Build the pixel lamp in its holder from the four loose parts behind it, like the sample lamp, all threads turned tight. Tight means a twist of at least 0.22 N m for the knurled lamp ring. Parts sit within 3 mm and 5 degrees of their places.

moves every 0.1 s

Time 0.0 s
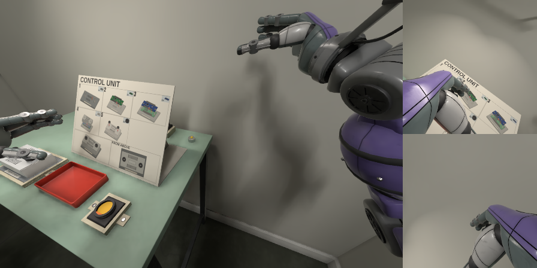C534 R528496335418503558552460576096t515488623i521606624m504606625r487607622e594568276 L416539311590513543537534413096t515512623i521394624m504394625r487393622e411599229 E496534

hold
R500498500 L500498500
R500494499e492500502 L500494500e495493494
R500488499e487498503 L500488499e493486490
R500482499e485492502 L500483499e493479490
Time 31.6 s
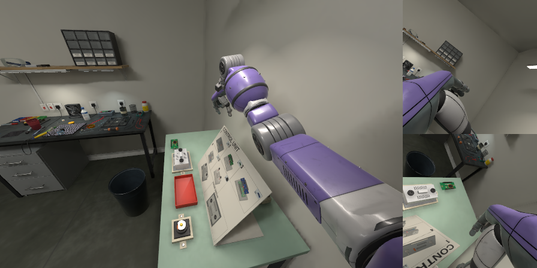C531 R528558401538592506444518581038t515510624i515583626m506543574r490540566e545542318 L391544301575513565559534427096t515512623i521394624m504394625r487393622e404596208 E480530

B500468543
B500470539
B500473535
B500477531
B500481525
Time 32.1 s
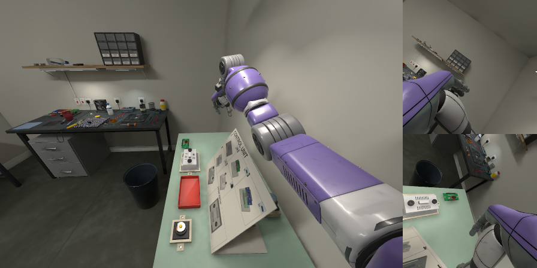C531 R528558401538592506444518581038t515510624i515583626m506543574r490540566e545542318 L391543301575513565559534427096t515512623i521394624m504394625r487393622e404596208 E480530

B500485520
B500489515
B500493509
hold
hold
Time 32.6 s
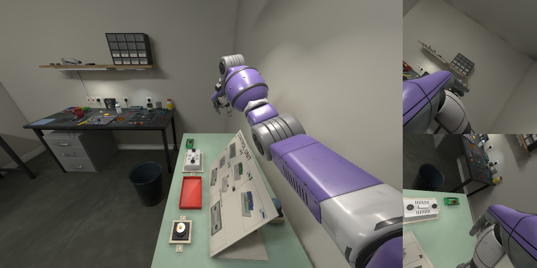C531 R528558401538592506444518581038t515510624i515583626m506543574r490540566e545542318 L391544301575513565559534426096t515512623i521394624m504394625r487393622e404596208 E480530

R500500500500499500500
R505500500500495503500
R512500500501489507500
R524501500502478512500
R533503502505469515500
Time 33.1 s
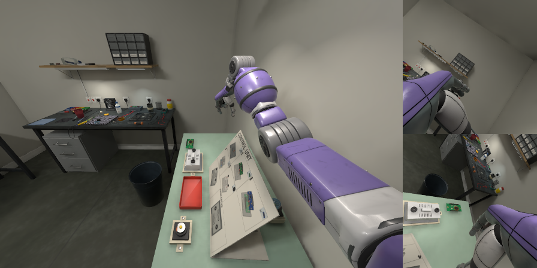C531 R532558401528595513430511570038t515510624i515583626m506543574r490540566e552545318 L391544301575512565559534426096t515512623i521394624m504394625r487393622e404596208 E480530

R537507509513465512500
R537514517522467505500
R530524525531481493500
R524531528535496483500
R525536525526507478500
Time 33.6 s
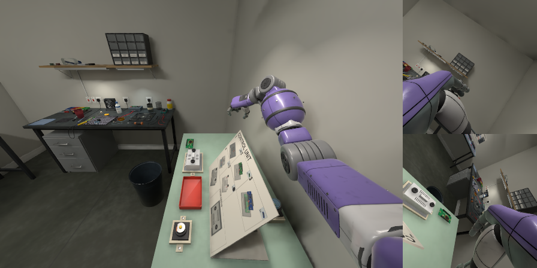C531 R548567412517580558407494535038t515510624i515583626m506543574r490540566e566559312 L391544301575513565559534426096t515512623i521394624m504394625r487393622e404596208 E480530

R533538521514512479500
R537539515502515484500
R539540509494516489500
R537539503489516493500
R533541498486516496500
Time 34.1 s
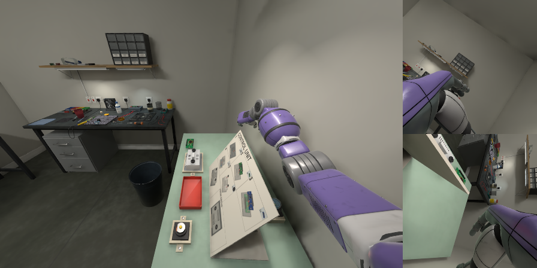C531 R568586418550570552419517556038t515510624i515583626m506543574r490540566e567563311 L391544301575513565559534426096t515512623i521394624m504394625r487393622e404596208 E480530

R527543492486518500500
R520544487488519504500
R512543482492519508500
R506542479495520511500
R501539478499520513500
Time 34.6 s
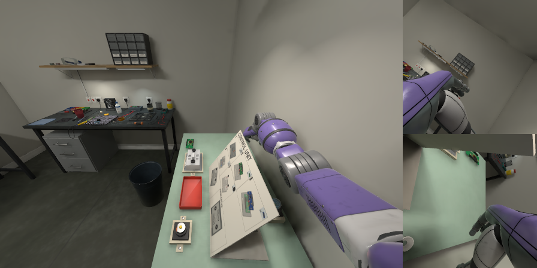C531 R578609410554582521438522576038t515510624i515583626m506543574r490540566e565565310 L391544301575513565559534426096t515512623i521394624m504394625r487393622e404596208 E480530

R497538477503519513500
R496535477505518512500
R496533479506516511500
R496530484506513509500
R498525489505510506500
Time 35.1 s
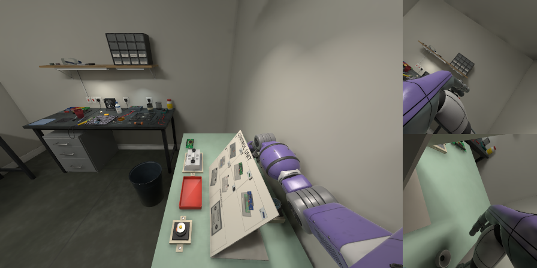C531 R575627399541590513461504592038t515510624i515583626m506543574r490540566e570584298 L391544301575513565559534426096t515512623i521394624m504394625r487393622e404596208 E480530

R500516494503506503500
R500509497
R500503500
R500502500500500500500
hold
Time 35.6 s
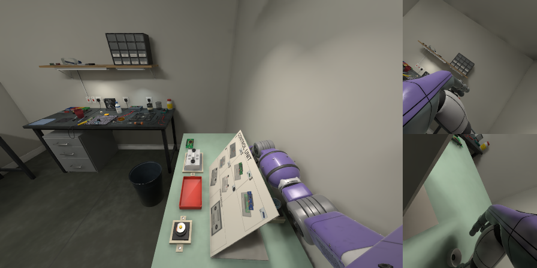C531 R575632397539591514466500594038t515510624i515583626m506543574r490540566e570587295 L391544301575513565559534426096t515512623i521394624m504394625r487393622e404596208 E480530

hold
R503507499t500503500i500498500
R507515499t500505500i500496500
R508518499t500505500i500496500
R506515500t500504500i500495500
